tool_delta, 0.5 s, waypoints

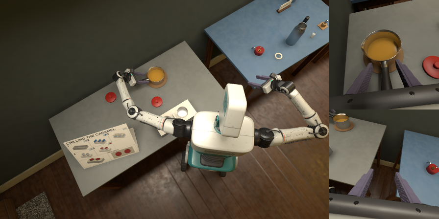R 485 1383 667, -44 71 55, 78 0 63, 64. L -275 1540 792, 60 74 30, 45 0 -89, 66. Base. Camera 1630, -8 94 33, 100 8 0

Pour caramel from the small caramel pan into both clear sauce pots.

R500500500 L471500534501500500460 B500500500
